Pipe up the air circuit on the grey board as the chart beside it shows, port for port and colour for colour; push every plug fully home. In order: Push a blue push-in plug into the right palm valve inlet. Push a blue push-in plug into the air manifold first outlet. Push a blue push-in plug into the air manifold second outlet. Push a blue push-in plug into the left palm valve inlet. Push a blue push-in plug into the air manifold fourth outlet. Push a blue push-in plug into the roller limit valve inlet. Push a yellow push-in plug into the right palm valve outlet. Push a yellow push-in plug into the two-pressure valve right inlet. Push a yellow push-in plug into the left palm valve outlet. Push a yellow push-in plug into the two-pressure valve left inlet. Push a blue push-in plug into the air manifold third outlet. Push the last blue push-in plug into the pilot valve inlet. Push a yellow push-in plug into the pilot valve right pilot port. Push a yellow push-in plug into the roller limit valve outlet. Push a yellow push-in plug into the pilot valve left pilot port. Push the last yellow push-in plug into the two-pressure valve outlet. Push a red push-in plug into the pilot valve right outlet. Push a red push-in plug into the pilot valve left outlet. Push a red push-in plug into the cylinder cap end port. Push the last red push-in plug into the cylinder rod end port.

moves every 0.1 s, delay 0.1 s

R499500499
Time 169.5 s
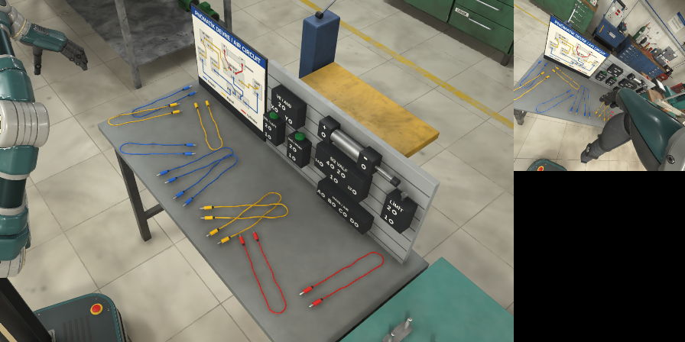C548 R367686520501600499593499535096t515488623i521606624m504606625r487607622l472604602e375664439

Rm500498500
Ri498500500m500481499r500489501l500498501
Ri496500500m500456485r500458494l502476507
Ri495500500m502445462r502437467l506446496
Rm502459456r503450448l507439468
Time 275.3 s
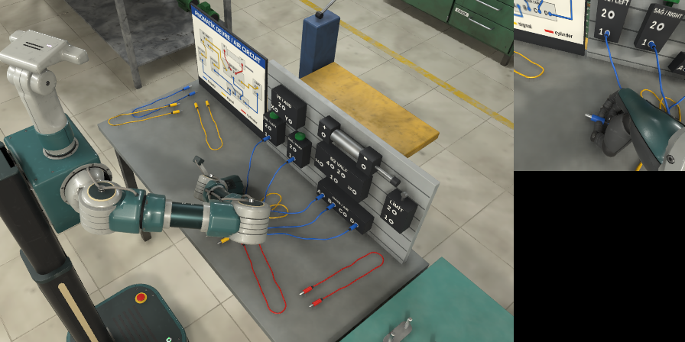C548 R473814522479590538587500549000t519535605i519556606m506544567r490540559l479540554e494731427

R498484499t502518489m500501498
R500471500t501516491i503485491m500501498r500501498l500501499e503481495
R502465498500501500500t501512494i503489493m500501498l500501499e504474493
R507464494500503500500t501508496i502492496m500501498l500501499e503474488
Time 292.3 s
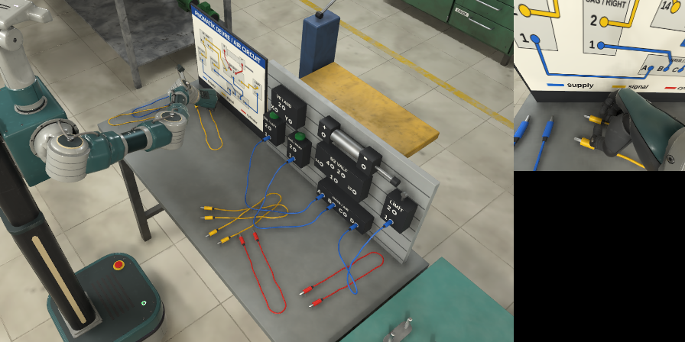C548 R448809632487588546596500528010t517529606i518565608m506543574r490541566l479539560e432745522

R503502503
R503502502501500500500
R502502501
R501503501
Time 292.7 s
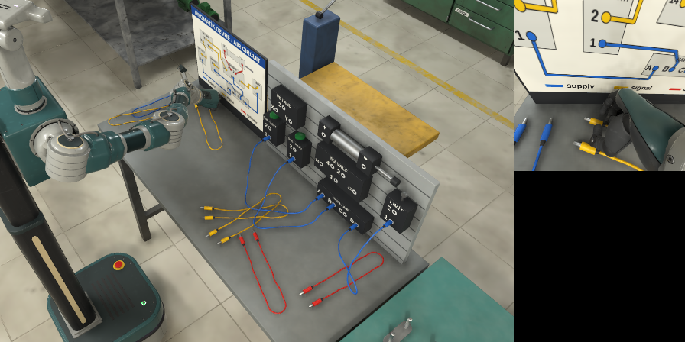C548 R449810633486587547596500528009t517529606i518565608m506543574r490541566l479539560e430746523

R502504501
R499500500
R500498499i499502500
hold
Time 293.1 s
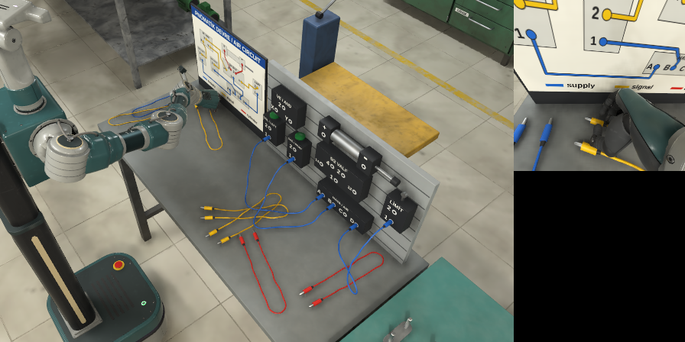C548 R449811634487587547596499528009t517529606i518564608m506543574r490541566l479539560e428747524

hold
Ri499502501
hold
Ri499503500
R501497499
R501496499
R500495499
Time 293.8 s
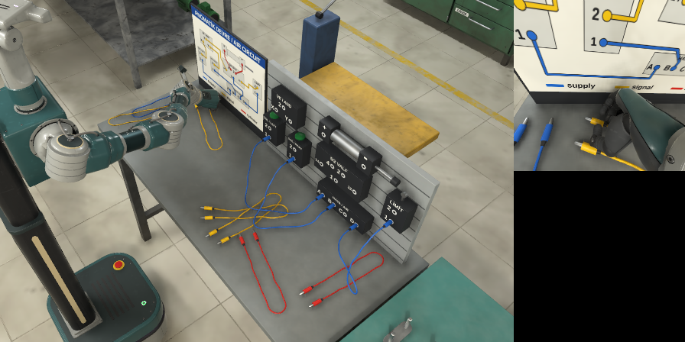C548 R449811634486587547596500528009t517529606i518565607m506543574r490541566l479539560e429746523

R498497498
R496498498
R494500498
R494502498i500499500
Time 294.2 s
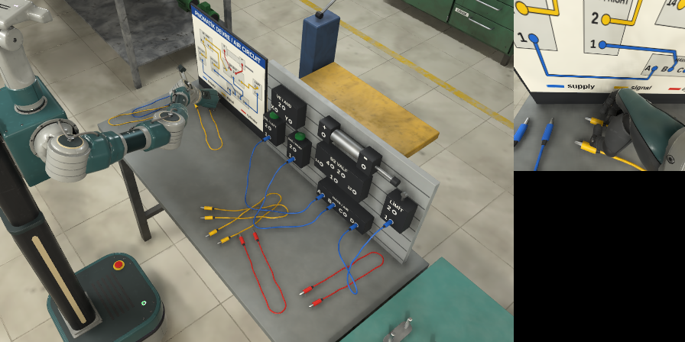C548 R448810633486587547596500528011t517529606i517567608m506543574r490541566l479539560e430746523

R496505498i500498500
R497505498
R497505499
R498506499
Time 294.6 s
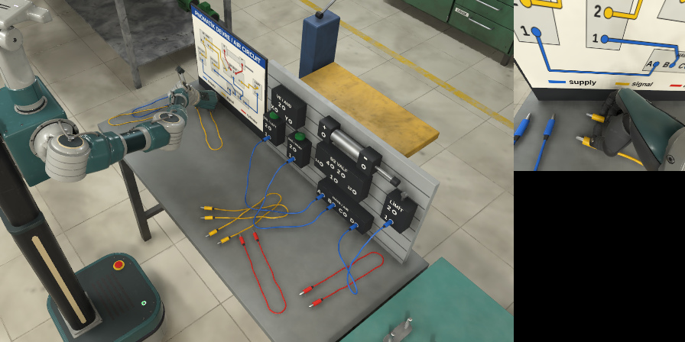C548 R447811633486587547596500528010t517529606i517566608m506543574r490541566l479539560e430747523

R499500500t500500501
R499499500
Rt499499501
hold
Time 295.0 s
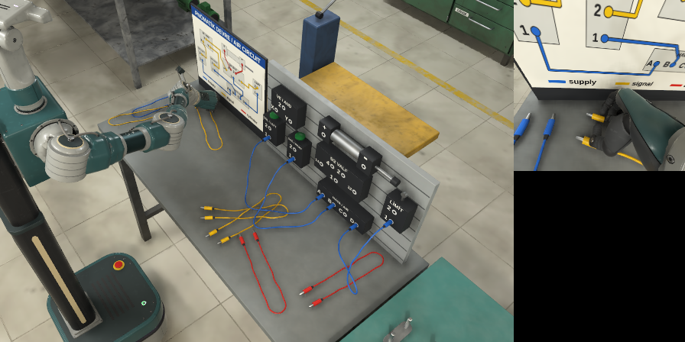C548 R447811633486587547596500528010t518529607i517565608m506543574r490541566l479539560e429747523

hold
hold
hold
Rt500503500i501497500
Rt500503499i500498499r500500499
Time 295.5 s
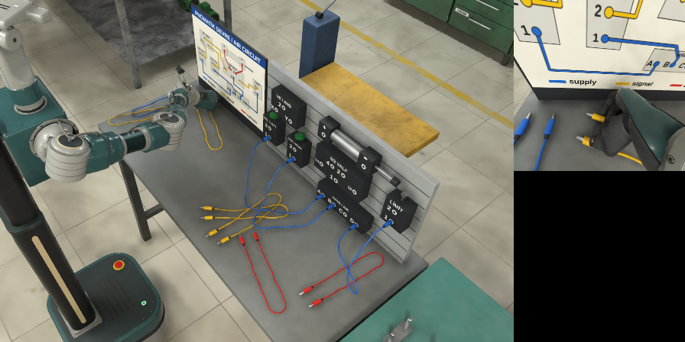C548 R447811633486587547596500528011t518529607i517565608m506543574r490541566l479539560e429747523

R500499500t500509496i501492496m500500498r500500497l500500498
R502499500t501515493i502487493m500500497
R502499500t502515492i503486493m500500497r500500497l501500497
R501501500t501510496i501492497m500500497r500500497l501501497
